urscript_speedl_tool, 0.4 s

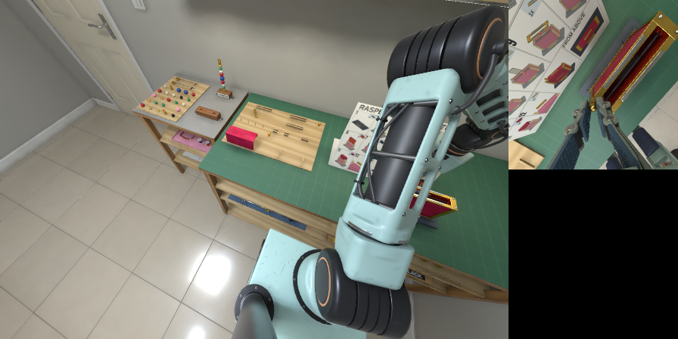R 566 562 305, 1 100 0, 46 0 -89, 13. Base. Camera 720, 0 85 52, 100 0 0

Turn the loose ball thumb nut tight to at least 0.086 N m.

speedl(in_tool([0.000, 0.001, 0.000, 0.00, 0.02, 0.02]), a=5)
rq_move(203)
set_base([0.000, 0.000, 0.000])
